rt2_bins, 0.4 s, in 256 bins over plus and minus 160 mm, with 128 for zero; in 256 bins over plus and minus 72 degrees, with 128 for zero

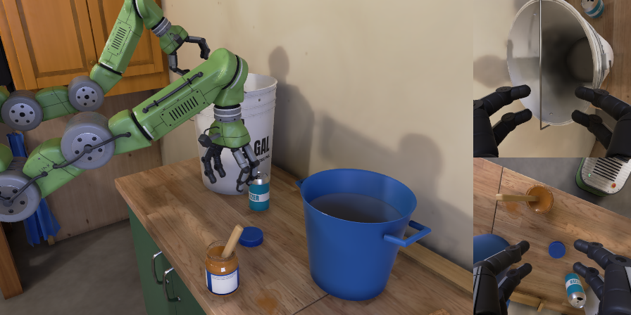R 597 -331 243, 0 0 -100, -37 93 0, 61, tips 18 -38 147, 18 38 147, -18 39 146, -18 -39 147. L 747 103 433, 63 -11 -77, -76 13 -64, 55, tips 18 36 135, 18 -35 135, -18 -35 135, -18 35 135. Camera 211 -991 634, 48 78 -40, 84 -54 -3

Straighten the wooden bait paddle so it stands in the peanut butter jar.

0 132 140 139 128 128 128 132 128 128 128 128 128 128 128 128 128 128 128 128 128 128 128 128 128 128 143 128 128 128 128 128 128 128 128 128 128 128 128
